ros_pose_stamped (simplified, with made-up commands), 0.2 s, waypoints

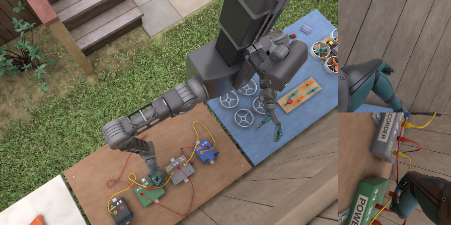R 283 -568 84, 58 -71 -39, 77 64 -2, 0, tips 18 38 106, 18 58 108, 6 46 62, -10 43 55. L 351 98 191, 44 -80 -40, -89 -32 -34, 96, tips 15 12 123, 21 -106 124, 4 -106 125, -13 -107 122. Base. Camera 333 -471 1530, -25 13 -96, 50 87 -2
right_pose: {position: {x: 0.2833, y: -0.5683, z: 0.0838}, orientation: {x: 0.349, y: 0.758, z: -0.241, w: 0.495}}
right_gripper: {position: 0.0000}
right_thumb: {thumb_x: 0.0182, thumb_y: 0.0376, thumb_z: 0.1057}
right_index: {index_x: 0.0184, index_y: 0.0581, index_z: 0.1076}
right_middle: {middle_x: 0.0064, middle_y: 0.0457, middle_z: 0.0618}
right_ring: {ring_x: -0.0104, ring_y: 0.0431, ring_z: 0.0551}
left_pose: {position: {x: 0.3508, y: 0.0977, z: 0.1912}, orientation: {x: 0.626, y: -0.555, z: 0.517, w: 0.185}}
left_gripper: {position: 0.0960}
left_thumb: {thumb_x: 0.0151, thumb_y: 0.0120, thumb_z: 0.1231}
left_index: {index_x: 0.0211, index_y: -0.1057, index_z: 0.1242}
left_middle: {middle_x: 0.0040, middle_y: -0.1062, middle_z: 0.1253}
left_ring: {ring_x: -0.0125, ring_y: -0.1069, ring_z: 0.1215}
base: {forward: 0.0000, left: 0.0000, turn_left: 0.000}

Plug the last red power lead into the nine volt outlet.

right_pose: {position: {x: 0.2847, y: -0.5692, z: 0.0822}, orientation: {x: 0.338, y: 0.742, z: -0.258, w: 0.519}}
right_gripper: {position: 0.0004}
right_thumb: {thumb_x: 0.0196, thumb_y: 0.0507, thumb_z: 0.0986}
right_index: {index_x: 0.0205, index_y: 0.0458, index_z: 0.1008}
right_middle: {middle_x: 0.0064, middle_y: 0.0457, middle_z: 0.0617}
left_pose: {position: {x: 0.3511, y: 0.0978, z: 0.1910}, orientation: {x: 0.625, y: -0.555, z: 0.517, w: 0.185}}
base: {forward: 0.0001, left: 0.0000, turn_left: 0.000}
